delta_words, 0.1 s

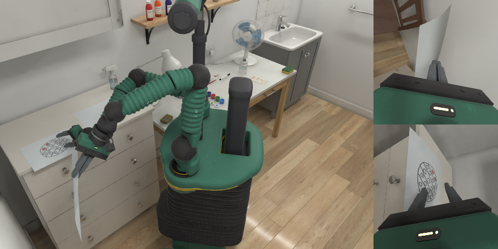R -624 975 1132, -86 42 28, -40 -91 13, 54. L -384 761 707, -56 76 -33, -74 -64 -21, 2. Base. Camera 1230, 0 61 79, 100 1 0

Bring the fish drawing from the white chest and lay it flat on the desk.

R left 3 down 12 away 5 tipaway 0 L right 0 tipaway 0 close 1 B500500500
